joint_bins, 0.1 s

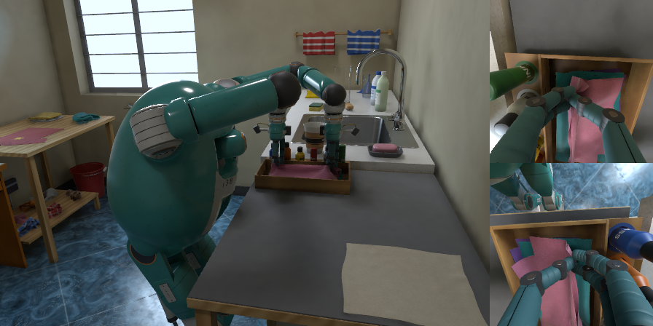R joints 127 -2 -83 85 105 -75 18, 234 231 56, -1 0 -100, -5 100 0, 0, tips 0 -2 143, 12 9 144, -12 6 146. L joints 92 79 -73 120 -85 84 -26, 419 247 59, 1 1 -100, 5 -100 -1, 0, tips 0 5 143, 12 -2 147, -12 -8 143. Torso joints 452. Base. Camera 516 -1000 524, -29 89 -35, 95 30 -4

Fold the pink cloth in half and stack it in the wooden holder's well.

129 130 129 129 129 127 129 1 128 128 128 128 128 128 128 128 128 130 127 129 127 130 130 128 0 128 128 128 128 128 128 128 128 128 128 128 128 128
